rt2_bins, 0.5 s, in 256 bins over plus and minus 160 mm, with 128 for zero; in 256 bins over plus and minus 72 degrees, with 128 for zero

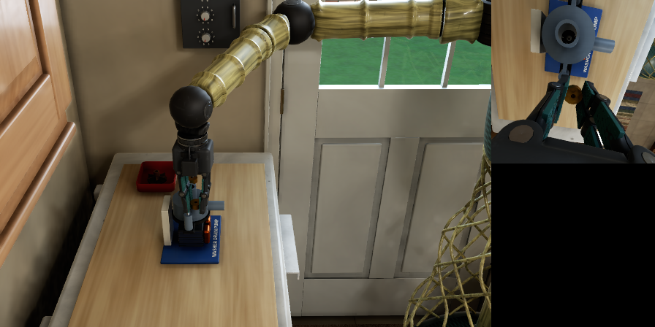R 889 -123 1038, 0 1 -100, -89 45 0, 23. Base. Camera 1138 869 1738, -30 -81 -51, -94 35 0

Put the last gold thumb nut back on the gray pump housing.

0 139 116 123 128 128 129 215 128 128 128
